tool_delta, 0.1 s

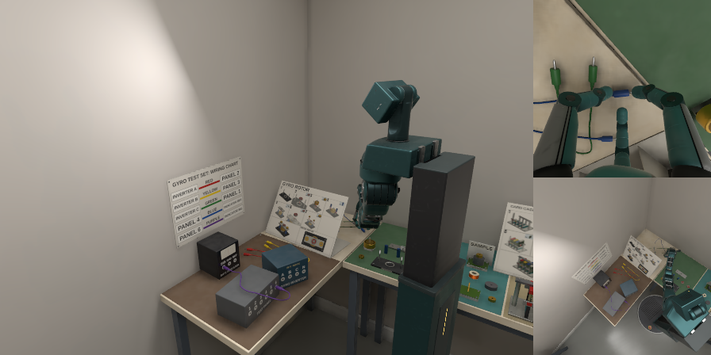R 490 832 1615, 0 100 0, -38 0 -92, 34, tips 0 -25 152, 22 13 153, -22 13 153. Base. Camera 867, -1 31 95, 100 4 0

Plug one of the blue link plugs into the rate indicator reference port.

R500499512500500497501t500500500i501500500m500500500 B500500500
